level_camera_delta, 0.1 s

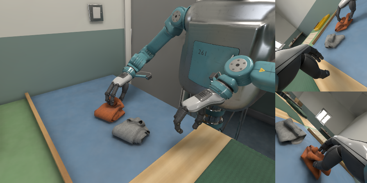R -92 362 580, -25 90 -34, -54 -43 -73, 41, tips 15 18 125, 21 74 126, 4 75 126. L 166 333 389, -9 100 -2, 96 9 28, 44, tips 15 -17 125, 21 -76 125, 4 -76 125. Base. Camera 1216, 1 47 88, 100 -2 0

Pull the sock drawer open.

R499499499500500500503t500499500i500502500m500501500 L500500500500500500499t500500500i500500500m500500500
